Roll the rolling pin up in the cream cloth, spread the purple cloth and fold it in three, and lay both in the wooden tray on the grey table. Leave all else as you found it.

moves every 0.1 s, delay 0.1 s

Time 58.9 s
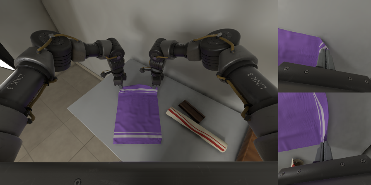C554 R526651368500600501499499600002e565556332 L470651369500600501499499600002e431557332 E500554

R500488452501500500500 L502488451501500500500
R501499451502500500500 L502499450502500500500
R500507451504500500500 L501507450504500500500
R500517454506500500500e507512499 L501516454506500500500e495510499
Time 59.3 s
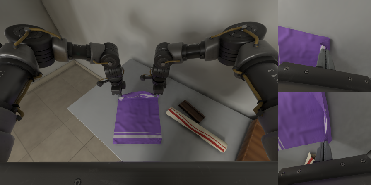C554 R526648348500600504499496600002e577551331 L471648348500600504499496600002e419552330 E500554

R500523458507500500500e502517499 L501523458506500500500e501516500
R501526464506500501500e498521499 L501527463506500500500
R501528469506500501500 L500528468506500500500
R501530474506500500500 L500530474507500500500
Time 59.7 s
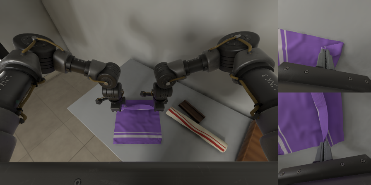C554 R526657332499599514499486599002e579558331 L472657331500599514499486599002e418558330 E500554

R501527480506500500500 L499528480506500500500
R501517489504500500500 L499517488504500500500
hold
hold
